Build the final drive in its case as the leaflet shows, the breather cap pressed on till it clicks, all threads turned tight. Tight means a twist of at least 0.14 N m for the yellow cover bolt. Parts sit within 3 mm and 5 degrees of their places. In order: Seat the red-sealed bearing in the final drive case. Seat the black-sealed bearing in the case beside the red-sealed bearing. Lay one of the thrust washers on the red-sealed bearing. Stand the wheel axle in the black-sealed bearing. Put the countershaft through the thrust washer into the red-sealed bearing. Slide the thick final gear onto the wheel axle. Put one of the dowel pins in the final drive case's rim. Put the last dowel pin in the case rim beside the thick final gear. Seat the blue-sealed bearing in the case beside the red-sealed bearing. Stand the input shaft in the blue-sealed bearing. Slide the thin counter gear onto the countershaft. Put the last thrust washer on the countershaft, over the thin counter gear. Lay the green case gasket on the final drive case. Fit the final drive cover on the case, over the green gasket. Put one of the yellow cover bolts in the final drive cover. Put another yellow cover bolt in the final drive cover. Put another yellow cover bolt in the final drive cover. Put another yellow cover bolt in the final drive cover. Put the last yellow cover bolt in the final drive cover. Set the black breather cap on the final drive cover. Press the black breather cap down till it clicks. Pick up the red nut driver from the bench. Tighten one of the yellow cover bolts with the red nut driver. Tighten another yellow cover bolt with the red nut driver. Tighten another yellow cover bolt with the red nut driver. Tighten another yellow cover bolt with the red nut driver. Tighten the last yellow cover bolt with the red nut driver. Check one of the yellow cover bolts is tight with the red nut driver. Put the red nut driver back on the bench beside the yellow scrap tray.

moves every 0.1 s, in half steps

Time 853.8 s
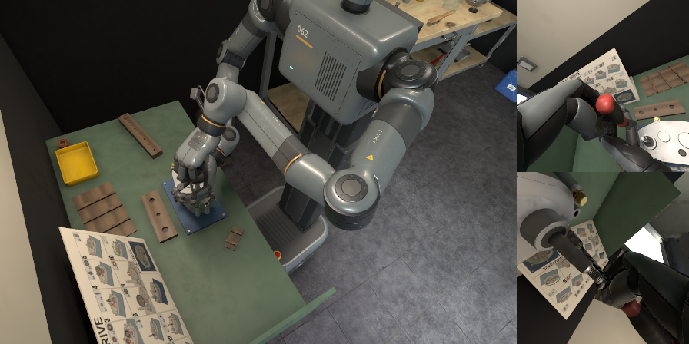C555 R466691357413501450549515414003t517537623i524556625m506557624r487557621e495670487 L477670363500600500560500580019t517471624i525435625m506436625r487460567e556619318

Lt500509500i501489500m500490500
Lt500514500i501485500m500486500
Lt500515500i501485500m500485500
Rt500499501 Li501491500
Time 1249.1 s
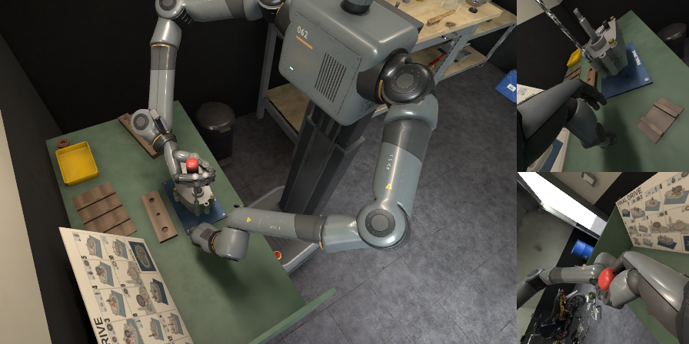C555 R487669361599503485485534407000t518543621i524553625m506546623r487557623e455625472 L488734340500600501579500438058t516491624i527416625m506416625r487460567e578636314

Rm500497499r501492498
Rt500505499r501492497
hold
Rm500504501r500495498
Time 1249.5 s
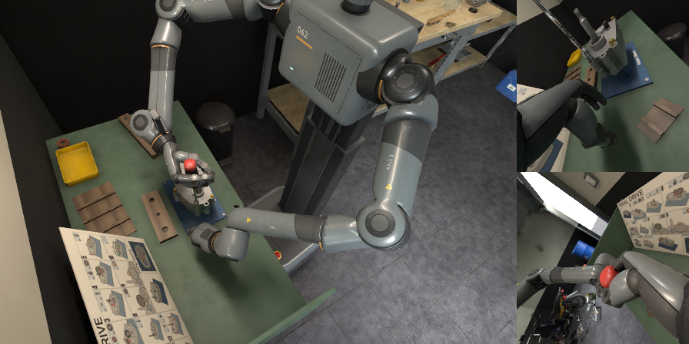C555 R487669361599503485485532407000t519545620i524554625m506544622r487557623e455625472 L488734340500600501579500438058t516491624i527416625m506416625r487460567e578636314

R506498504513516493500
R504500498513532491500
R502500496513540491500
R500500494511542493500m500501500r501492498
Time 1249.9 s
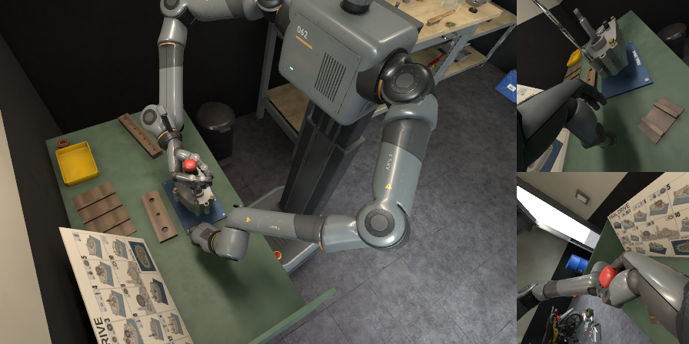C555 R486669358594502465466533412000t519545620i524555625m506545622r486559623e457627479 L488734340500600501579500438058t516491624i527416625m506416625r487460567e578636314

R504500498509530493500m500502500r501493498
R506500502511514491500
Rm500503501r501492498
Rr501493498
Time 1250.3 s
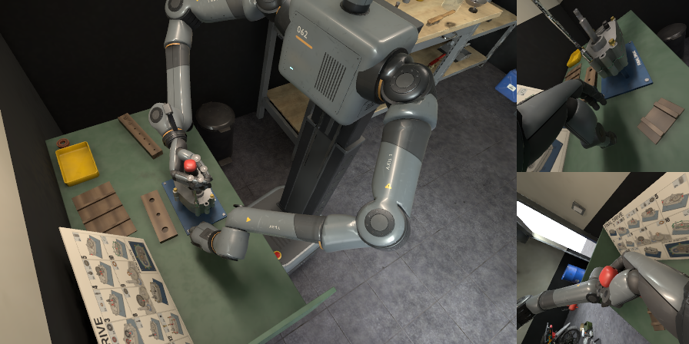C555 R486669357590501457459532415000t519545620i524555625m506544621r487558623e459631483 L488734340500600501579500438058t516491624i527416625m506416625r487460567e578636314

hold
hold
hold
hold
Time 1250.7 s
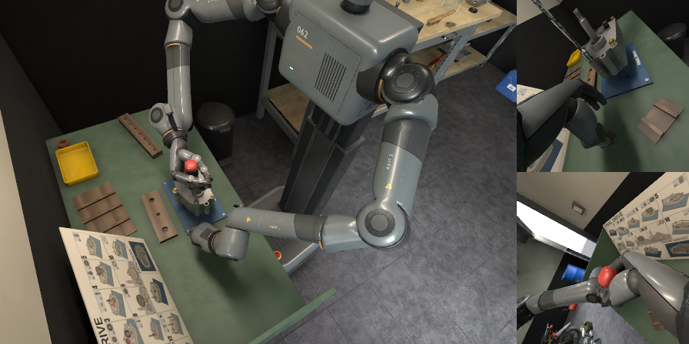C555 R486669357590501457459532415000t519546620i524555626m506545622r486558622e459631483 L488734340500600501579500438058t516491624i527416625m506416625r487460567e578636314

hold
hold
hold
hold
hold
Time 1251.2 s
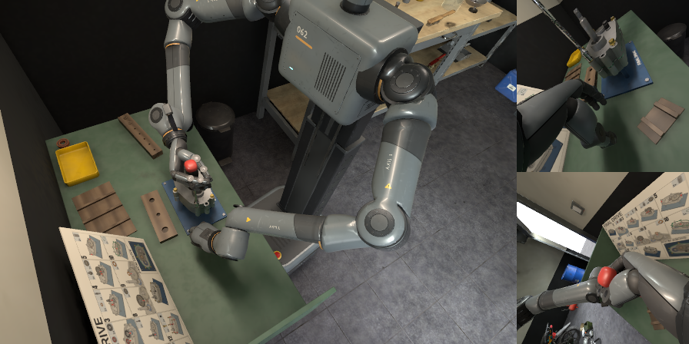C555 R486669357590501457459533415000t519546620i524555626m506545622r487558622e459631483 L488734340500600501579500438058t516491624i527416625m506416625r487460567e578636314

R504498500509518493500
R500498496509536493500
R500498496509542491500
R500496496507540490500
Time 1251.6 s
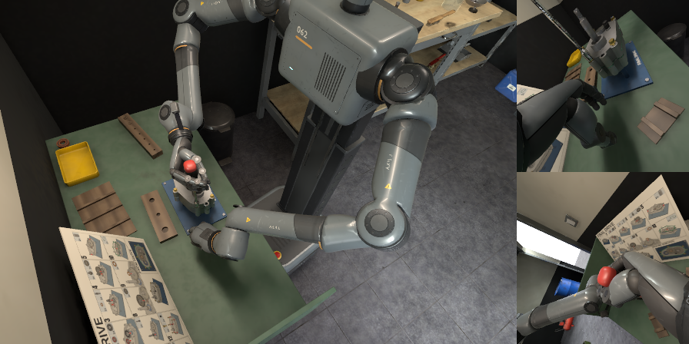C555 R484669356580501440444534425000t519546620i524555626m506545622r487557622e465639489 L488734341500600501579500438058t516491624i527416625m506416625r487460567e578636314

R500498498507526492500
R502500500507512492500m500501501r501493499
Rm500503501r500495499
Rm500502501r501494499
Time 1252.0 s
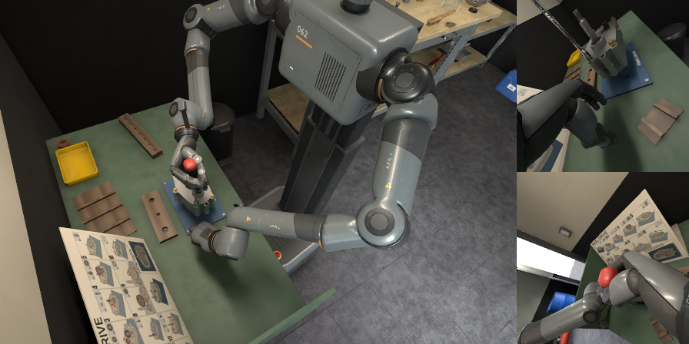C555 R483669355573502432435534432000t519545620i524555626m506544622r487556623e470645492 L488734341500600500579500438058t516491624i527416625m506416625r487460567e578636314

Rr500496498
hold
Rm500503500
R506498500
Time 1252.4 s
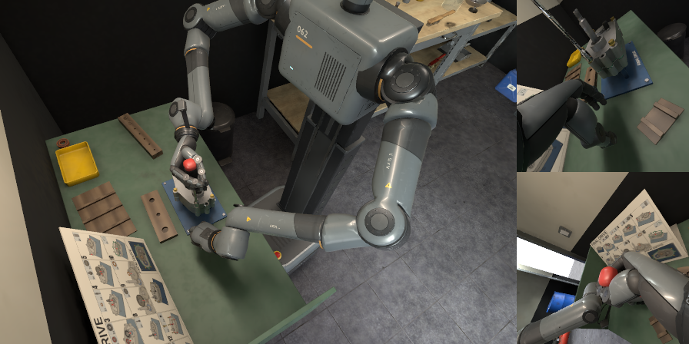C555 R483669355573502432435534432000t519546620i524555625m506545622r487556622e470645492 L488734341500600500579500438058t516491624i527416625m506416625r487460567e578636314

hold
hold
hold
hold
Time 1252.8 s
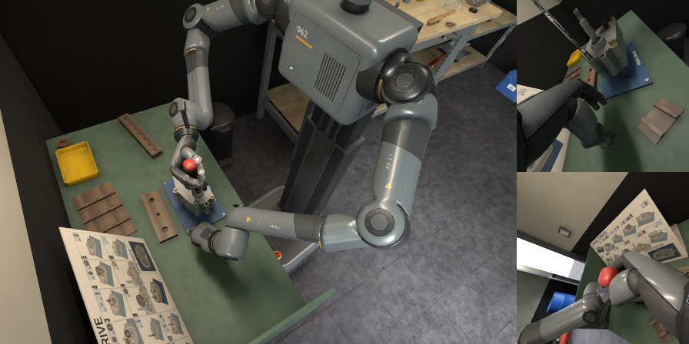C555 R483669355573502432435534432000t519546620i524555626m506545622r487556622e469645492 L488734341500600500579500438058t516491624i527416625m506416625r487460567e578636314

hold
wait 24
R508498499503516490500
R508498499503532490500
R506498498503540492500
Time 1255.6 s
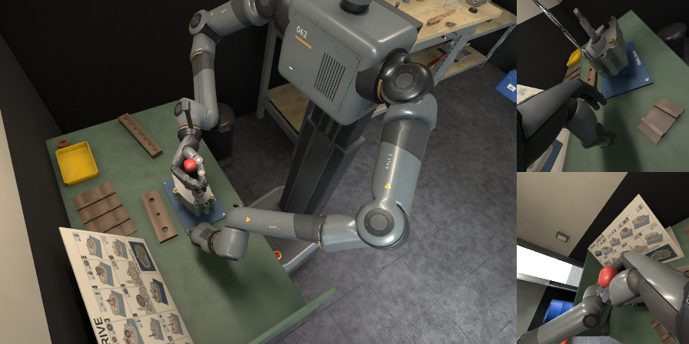C555 R483669354566502425429535439000t519546620i524555626m506545622r487557622e476652494 L487734341500600501579500438058t516491624i527416625m506416625r487460567e578636314

R502498498501538492500
R500498498501526490500
hold
R504498498
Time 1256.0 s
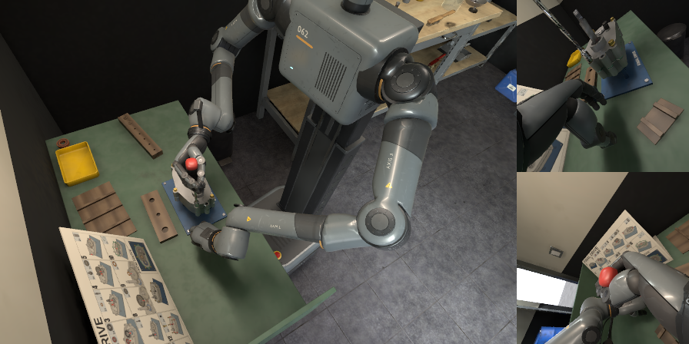C555 R482669354551502414419534452000t519546620i524555626m506545622r487557622e490664495 L488734341500600500579500438058t516491624i527416625m506416625r487460567e578636314

hold
hold
hold
hold
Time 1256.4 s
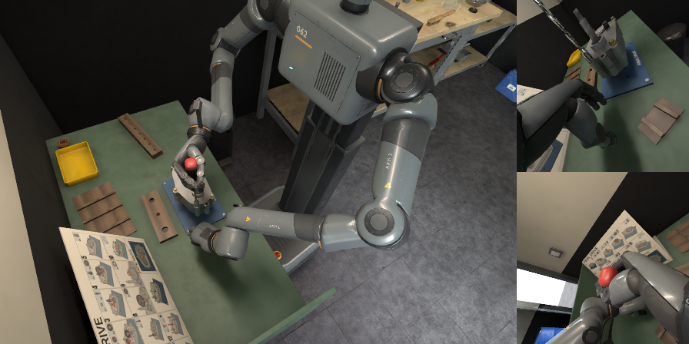C555 R482669354551502414419534452000t519546620i524555626m506545622r487557622e490664495 L488734341500600500579500438058t516491624i527416625m506416625r487460567e578636314

hold
R502498498501518490500e543528493
R500498496501534490500
R498498496501540490500
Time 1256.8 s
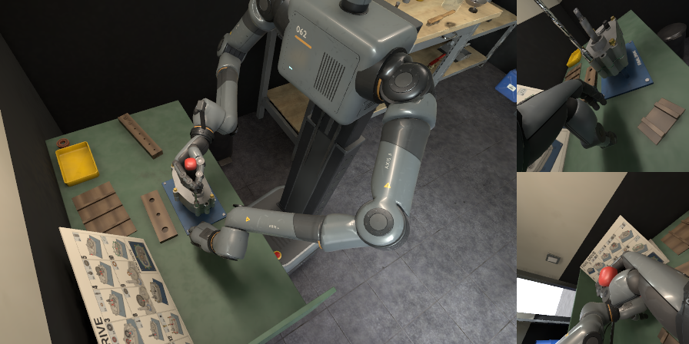C555 R480669353541502409414534462000t519546620i524555626m506545622r487556622e499669493 L487734341500600500579500438058t516491624i527416625m506416625r487460567e578636314

R498498496499538490500
R500498498499526490500
hold
hold
